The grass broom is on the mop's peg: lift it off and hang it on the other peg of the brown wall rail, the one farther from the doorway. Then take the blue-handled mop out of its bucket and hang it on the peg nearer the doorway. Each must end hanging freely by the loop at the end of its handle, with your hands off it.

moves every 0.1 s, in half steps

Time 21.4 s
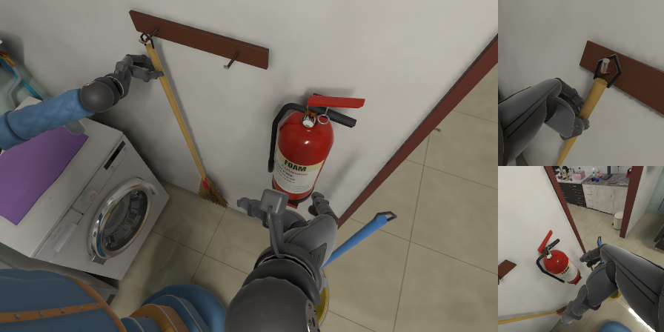C563 R512604288465565567592538511096t517487622i529606624m506607625r482607621e521603187 L432659412570557544553501415014t517468622i525437624m506439624r486442621e340643340

L506504514500498500500
L505508512
L502512505
L500510500e506502501
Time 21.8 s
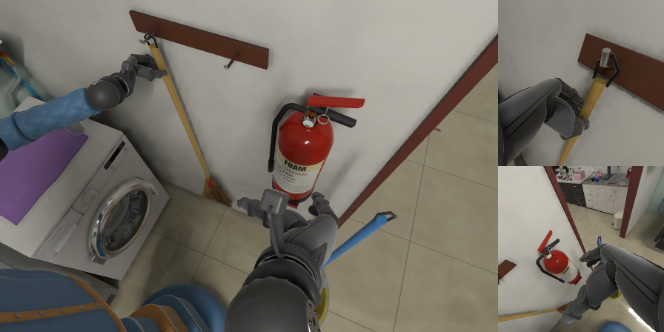C563 R512604288465565567592538511096t517487622i529606624m506607625r482607621e521603187 L433662415569557544553501415014t517468622i525437624m506439624r486442621e342645340

L499504497e505498503
hold
hold
hold
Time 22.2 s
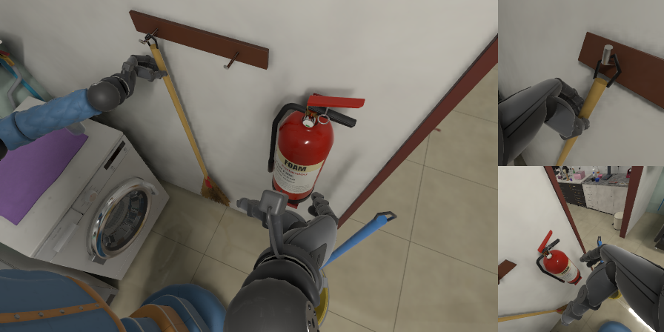C563 R512604288465565567592538511096t517487622i529606624m506607625r482607621e521603187 L433662415569557544553501415014t517468622i525437624m506439624r486442621e342644340

L500500496t505475490i499518493m500509496
Lt502491498i499506498m500503499
Lt500501500i500499500m500499500r500499500
Lt500501500i500499500r500498500
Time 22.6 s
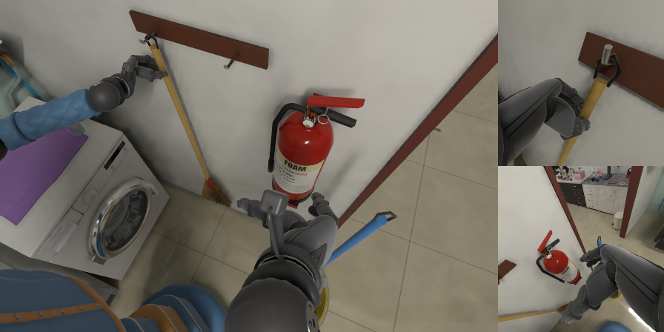C563 R512604288465565567592538511096t517487622i529606624m506607625r482607621e521603187 L433662415569557544553501415016t517470623i525436624m506438624r486442621e342644340

L499500497t500501499i500498500m500498500r500497500
Lt500501500i500498500m500497500r500497500
Lt500506500i501494500m500493500r499493500
Lt499509500i501492500m500492500r499490500
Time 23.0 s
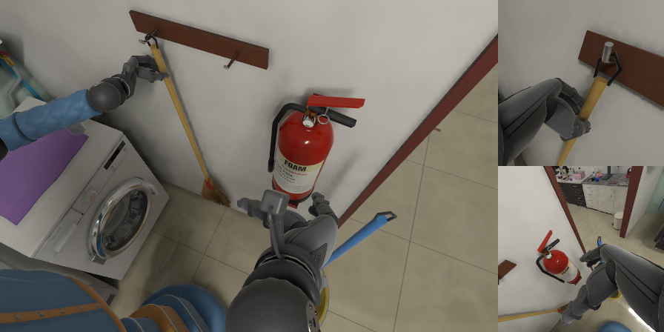C563 R513604288465565567592538511096t517487622i529606624m506607625r482607621e521603187 L433663415569557544553501415022t517473623i525433624m506434624r486437621e343644340

Lt500507501i500495501r499490500
Lt500503501
hold
hold
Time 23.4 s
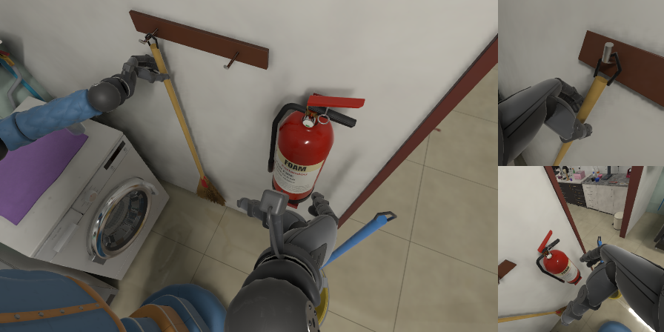C563 R512604288465565567592538511096t517487622i529606624m506607625r482607621e521603187 L433663415569557544553501415035t517479624i526428625m506428624r485428621e342644340

hold
hold
hold
L498496499
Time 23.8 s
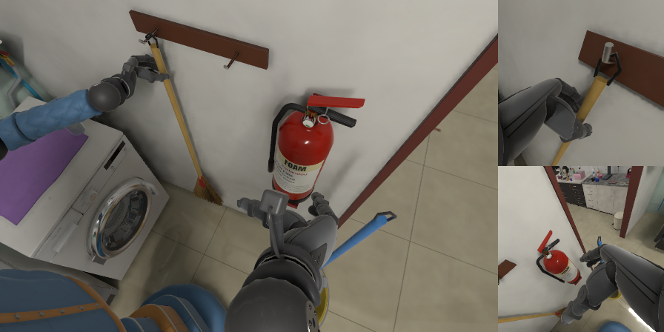C563 R512604288465565567592538511096t517487622i529606624m506607625r482607621e521603187 L433663415569557544553501415034t517479624i526428625m506428624r485428621e342644340

hold
hold
hold
hold
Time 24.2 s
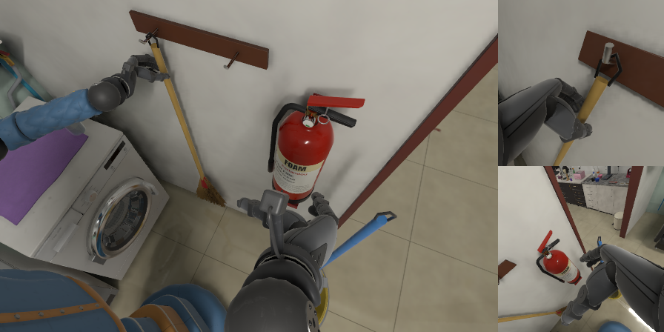C563 R512604288465565567592538511096t517487622i529606624m506607625r482607621e521603187 L433663416569557544553501415034t517479624i526428625m506428624r485428621e342644340

R504508495501500498500t500501500r500499500 L490494488i500499500m500499500
R512520495t500502501i500498501m500497500r500498500 L478490481t500502500i500498500m500497500r500498500
R520536492502500496500t500506502i500497501m500498500r500498500 L462484468i500497500r500497500
R529552490504498493500t500504501i500498500r500498500 L452480457i500498500r500498500
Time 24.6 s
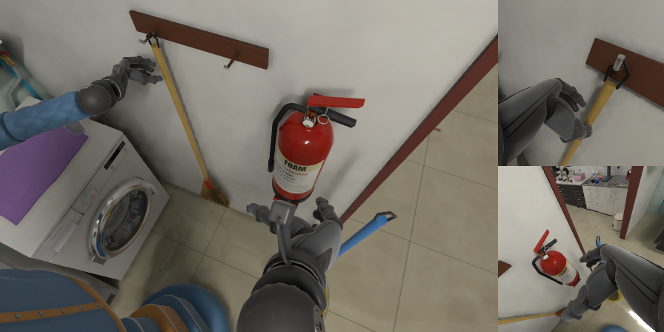C563 R516610288466566567593536512096t517491623i529604624m506605625r482605621e521606184 L427661411569557544553501415038t517480624i526426625m506426624r485425621e337643339

R537568487506498492500t500504501i500497501r500497500 L452476448t500504500i500497500m500497500r500497500e443470494
R545580486506498492500t500503500i500496500m500497500 L462472441t500502500r500498500e451466496
R548586488504498491500i500495500m500495500r500495500 L481470439t500503500i500497500m500497500r500497500e470474499
R551588487504498491500t500504500i500495500m500495500r500495500 L503470439499504502500t500502500
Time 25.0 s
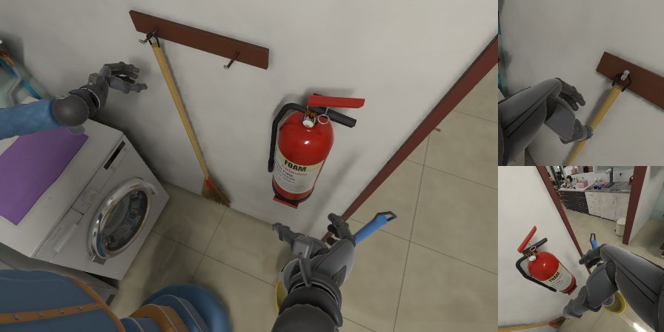C563 R525626286469565569594530515090t517495623i528599625m506603625r483601621e521616175 L420656400569557544553501415043t517483624i526423625m506423624r485423621e325636338

R551588487505498489500i500496500m500495500r500495500 L528466438499508502500
R550588489505500489500t500505500i499495500m500495500r500495500 L548460434500510500500
R550586489506500492500t500504500m500495500r500495500 L561458430499510502500
R548588488506498492500t500505500i500495500m500495500r500495500 L565456427499510502500e570530512
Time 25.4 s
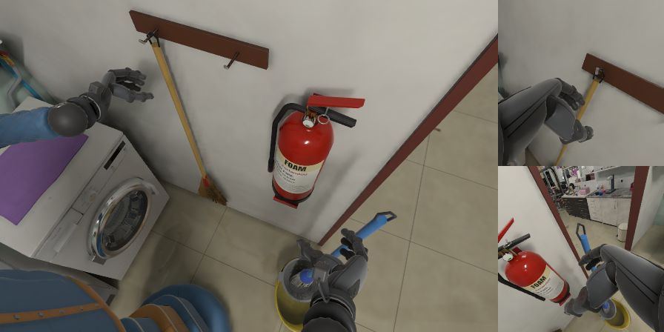C563 R536646284472565571596522517079t517500624i528593625m506596625r483595621e518625168 L429648386571558540548501412045t517484624i526422625m506422624r485422621e332640339

R548588488505498489500t500504500i500496500m500495500r500495500 L566456428500510500500e576524513
R548586488505500489500t499505500i499494500m500495500r500495500 L565458430500510500500e582524509
R548586488505500489500t499505500m500495500r500495500 L564456429499510502500e590520506
R546586489504498491500t500505500i499495500m500495500r500495500 L564456429499508502500e596514504
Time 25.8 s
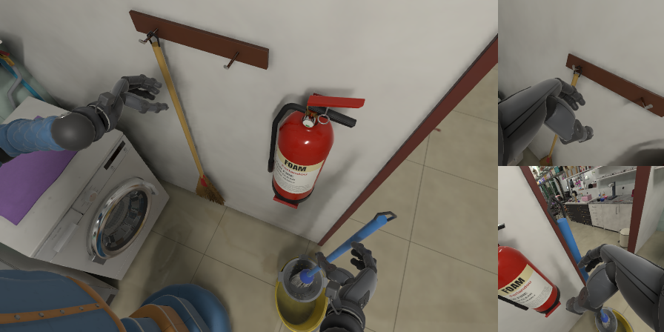C563 R549669281477564573597513520066t517506624i527587625m506590625r484588621e515632165 L446638368574559534541501409045t517484624i526422625m506422624r485422621e350645341

R546586489504498491500t500505500i500496500m500495500r500495500 L566458428498508499500e598506501
R548586488507500490500t500504500i499495500m500495500r500495500 L566458428498510499500
R548586488507500490500t500504500i500496500m500495500r500495500 L564456429500510500500
R545582491504498491500t500504500i500495500m500495500r500495500 L564458429499510502500
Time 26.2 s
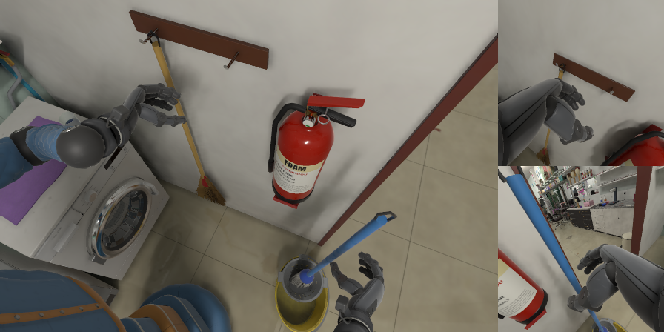C563 R559686279479562575598507521057t517510624i527582625m506584625r484583621e512639168 L459630354575559529535501406045t517484624i526422625m506422624r485422621e371645340

R537572492504498491500t500504500m500495500 L563458430499510502500e596480487
R532558493504500493500t500504500i500497500m500495500r500497500 L562458432500510500500e587466491
R521540494503502495500t500504500i500498500m500499500 L555462438498508499500e559420520
R512522497t501514498i499492499m500496499 L542470449498506499500e537394534
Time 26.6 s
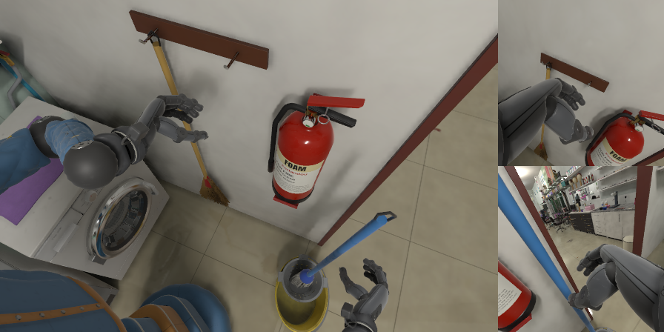C563 R567700278482561577597501522048t517514624i526578625m506579625r485579621e512642175 L474622339577560523529500404046t517484624i526422625m506422624r485422621e390635340

R504510497499500497500t500501500i500499500m500499500 L524478469500504500500e523420520
Ri500501500 L514486480e517458506
L505492489e508480502
L499496497
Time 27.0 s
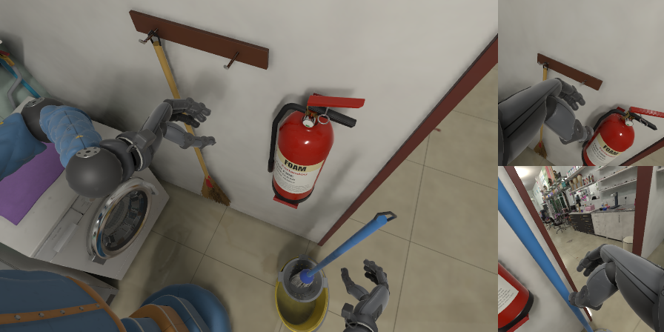C563 R568702278482562577597500522045t517516624i526577624m506578625r485578621e512641177 L478619333577560522527501404046t517484624i526422625m506422624r485422621e394623342

hold
hold
hold
hold
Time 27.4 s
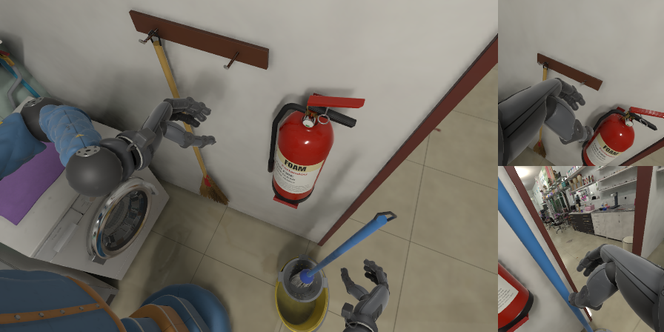C563 R568702278483562577597500522045t517516624i526577624m506578625r485578621e512641177 L478619334577560522527500404046t517484624i526422625m506422624r485422621e394623342

R494494499
R490492497 L494498499
hold
L496498500
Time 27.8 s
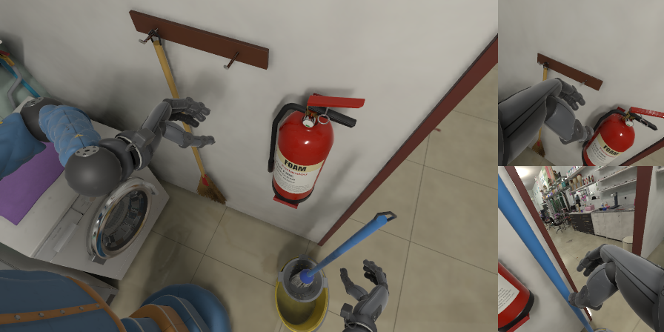C563 R567701277483562577598500522045t517516624i526577624m506578625r485578621e512642176 L478619334577560522527501404046t517484624i526422625m506422624r485422621e393623342

hold
R496496500
hold
R493500505
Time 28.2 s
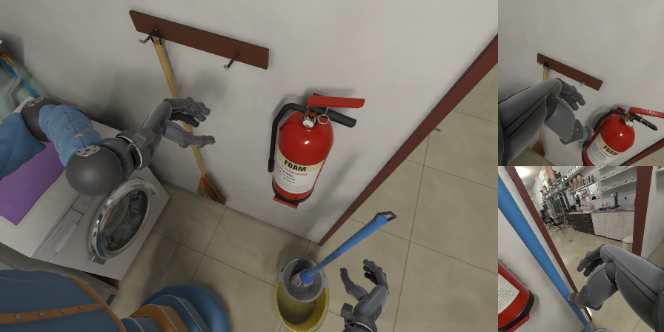C563 R567701278483562577597500522045t517516624i526577624m506578625r485578621e512642176 L478619334577560522527500404046t517484624i526422625m506422624r485422621e393623342

R490506515t500502500i500499500m500498500r500498500
R489512528t500505500i500495500m500495500r500495500
R486516538
R486520542t500504500i500496500m500495500r500495500
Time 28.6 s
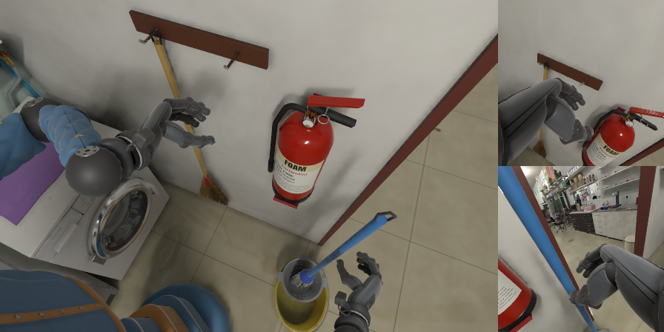C563 R566704283482562577597500522038t517519624i526574624m506574625r485575621e510644183 L478619334577560522527501404046t517484624i526422625m506422624r485422621e393623342

R487520540t500501500i500499500m500499500r500496500
R488516534t501512498i500494499m500497499
R489510523t500502500i500498500m500498500
R492504512t500509498i500495499m500496499
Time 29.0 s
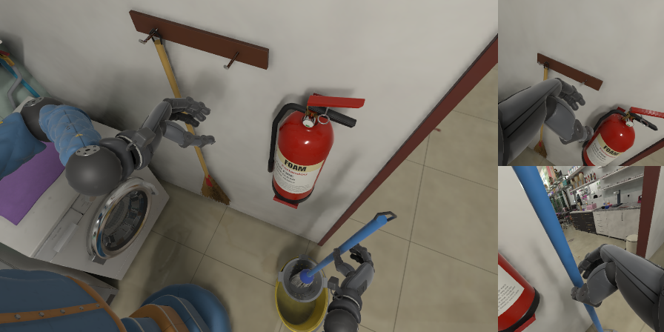C563 R564709292482562577597500522027t517526623i526569624m506571624r485571621e508645193 L478619334577560522527500404046t517484624i526422625m506422624r485422621e393623342

Rt499496501i500501501m500500501
R495494497
Rt500497501i500501501m500500501r500498500
Rt500504500i500495500m500495500r500495500
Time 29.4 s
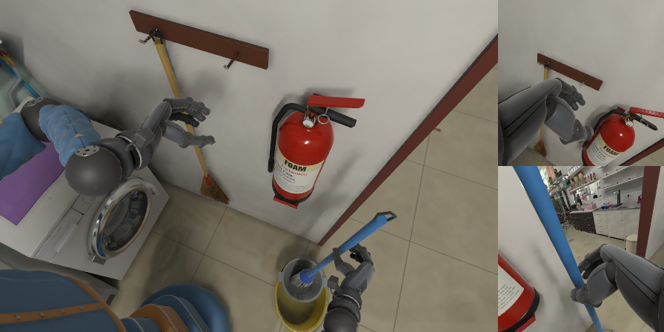C563 R564709292483562577597500522030t516524624i526570625m506570625r485570621e508645194 L478619334577560522527500404046t517484624i526422625m506422624r485422621e393623342

Rm500494500
Rt500505500i499494500m500494500r500495500
Rt500503500i500495500m500494500r500495500
Rt500503500i500497500m500494500r500495500
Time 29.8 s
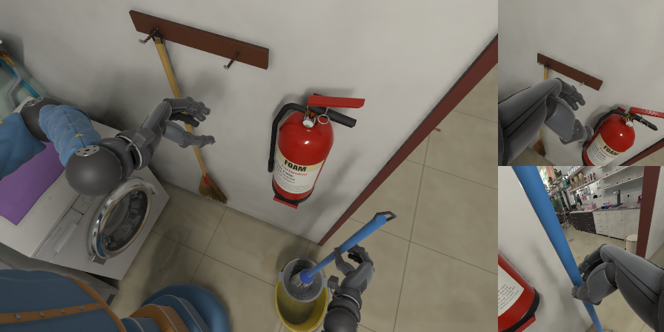C563 R564709292483562577597500522018t517528624i525564625m506563625r486563621e508645194 L478619334577560522527500404046t517484624i526422625m506422624r485422621e393623342

Rt500499500i500500499m500494500r500495500
Rt501512497i499492498m500497498r501494500
Rt503527490i499484494m500494496
Rt504531488i499483494m500493496
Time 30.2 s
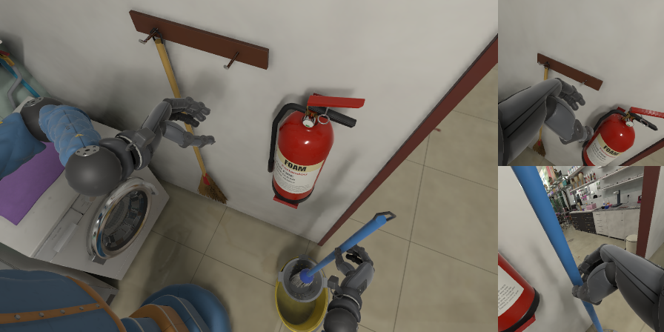C563 R564709292483562577597500522015t516531623i525563625m506561624r487557621e508645194 L478619334577560522527500404046t517484624i526422625m506422624r485422621e393623342

Ri499482494m500492497r500498500
hold
Ri498481493m500491496
hold
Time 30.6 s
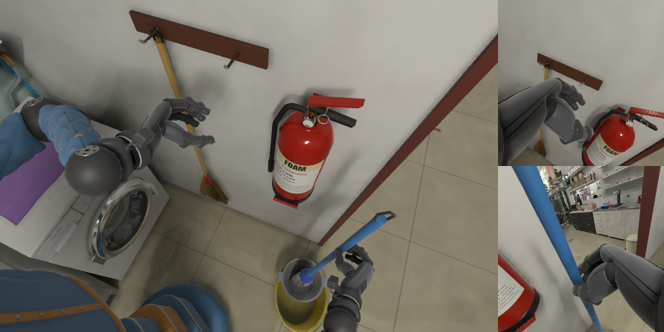C563 R564709292483562577597500522014t516532623i525563625m506561625r487556621e508645194 L478619334577560522527500404046t517484624i526422625m506422624r485422621e393623342

hold
hold
hold
hold
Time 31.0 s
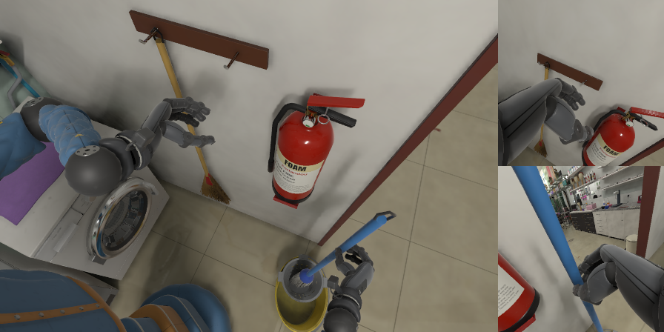C563 R564709292483562577597500522014t516532623i525563625m506561625r487556621e508645194 L478619334577560522527500404046t517484624i526422625m506422624r485422621e393623342

hold
R495496496
hold
hold
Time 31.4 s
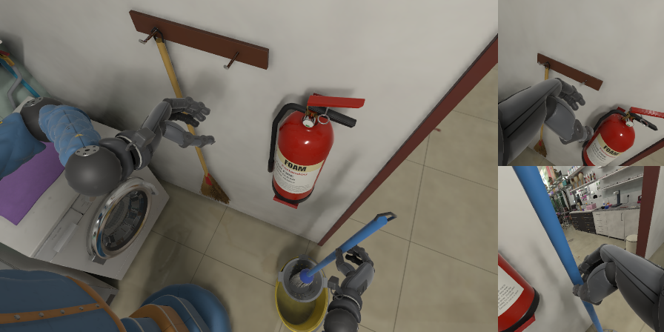C563 R564709291483562577597500522014t516532623i525563625m506561625r487556621e508645193 L478619334577560522527500404046t517484624i526422625m506422624r485422621e393623342

hold
hold
hold
hold
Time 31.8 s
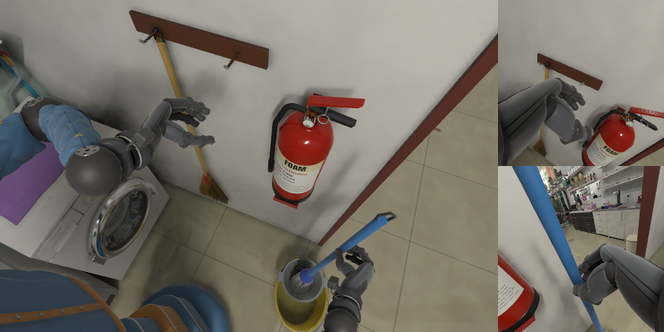C563 R564709291483562577597500522014t516532623i525563625m506561625r487556621e508645193 L478619334577560522527500404046t517484624i526422625m506422624r485422621e393623342

hold
hold
hold
R492484498
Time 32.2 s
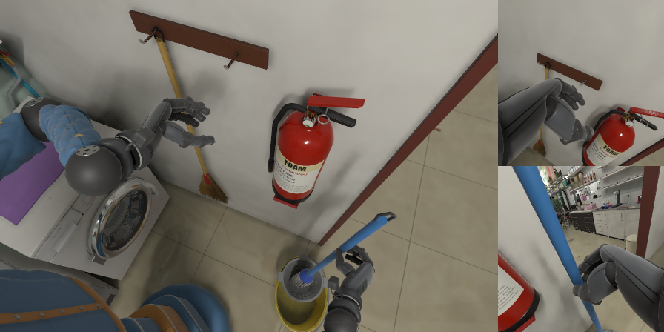C563 R564709291483562576597500522014t516532623i525563625m506561625r487556621e508645194 L478619334577560522527500404046t517484624i526422625m506422624r485422621e393623342

R492470498
R496450500t506529488i498479491
R496434498t507533485i498477490m500489495
R495422497t508536483i498475489m500488495
